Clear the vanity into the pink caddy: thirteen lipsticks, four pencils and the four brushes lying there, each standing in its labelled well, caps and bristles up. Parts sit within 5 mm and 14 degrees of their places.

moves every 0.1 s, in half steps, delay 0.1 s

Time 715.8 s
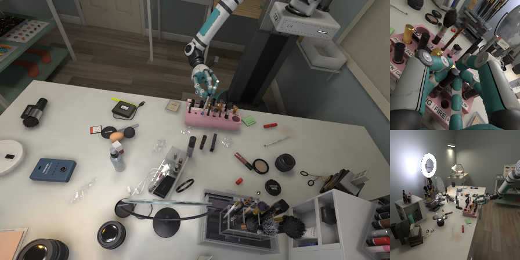C553 R539636402532523408409534477019t500481643i515495642m509512642r492517643l482491643e577542486

hold
hold
hold
R504498501
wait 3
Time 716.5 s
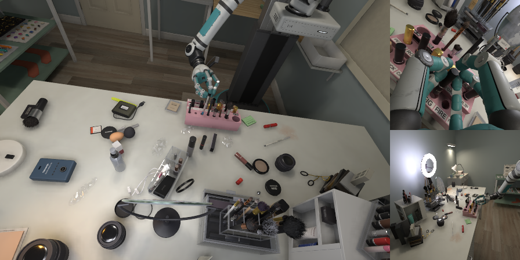C553 R539636402532523408409534477019t500481643i515495642m509512642r492517643l482491643e577541486

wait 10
R502508501506500502500
R500520500512500504500
R502516497510500503500
R505508494
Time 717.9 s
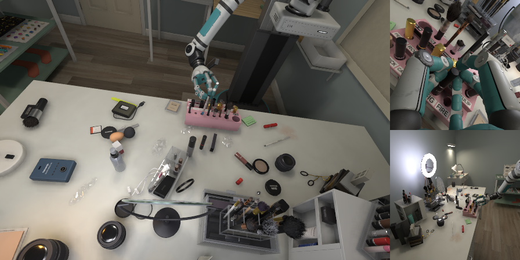C553 R539639402531528409408534479019t500481643i515495642m509512642r492517643l482491643e577541486

R505504494
R504504498
R502504501502500501500
R501504506503500502500
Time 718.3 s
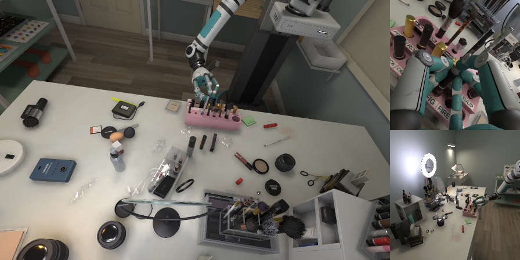C553 R539641401531530410408534480019t500481643i515495642m509512642r492517643l482491643e577542485

R500504510509500504500
R498504513516500505500
R497504510518500506500
R500504507517500508500r499495499
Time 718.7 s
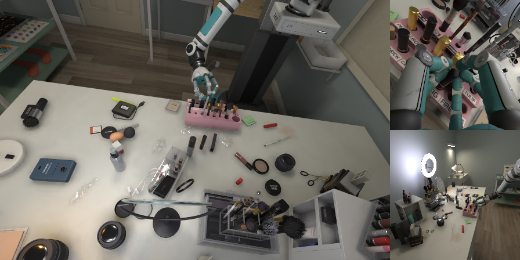C553 R539642403530538413407533482019t500481643i515495642m509512642r492517643l482491643e578540485

R503504502515500506500
R503504500512500504500
hold
hold
